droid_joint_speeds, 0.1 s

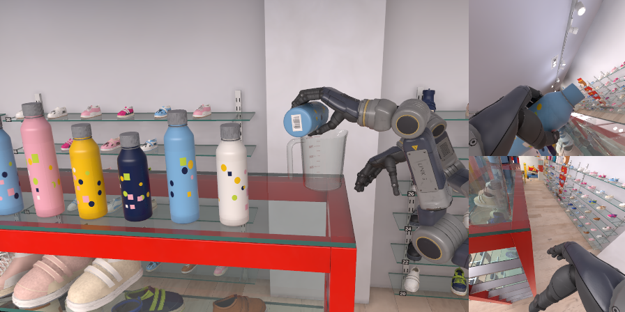R joints 75 94 -38 115 91 -103 82, 406 -268 1429, 18 46 -87, 84 -53 -11, 96, tips 15 -12 123, 21 106 124, 4 106 125, -13 107 122, -28 104 102. L joints -42 95 17 74 -22 -69 -17, 608 -54 1683, 80 -24 -55, -49 26 -83, 49, tips 16 -12 124, 20 -76 125, 3 -76 125, -13 -76 122, -28 -79 109. Torso joints 792. Camera 581 937 1888, 19 -94 -28, -98 -19 -4

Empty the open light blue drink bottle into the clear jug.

[0.00, -0.01, 0.00, 0.00, 0.00, 0.00, 0.00, 0.00, 0.000, 0.000, 0.000, 0.000, 0.000, 0.000, 0.000, 0.000, 0.000, 0.000, 0.000, 0.000, 0.000, 0.000, 0.000, 0.01, 0.05, -0.04, -0.08, 0.07, -0.03, -0.45, 0.65, 0.000, 0.000, 0.000, 0.000, 0.000, 0.000, 0.000, 0.000, 0.000, 0.000, 0.000, 0.000, 0.000, 0.000, 0.000, 0.001]
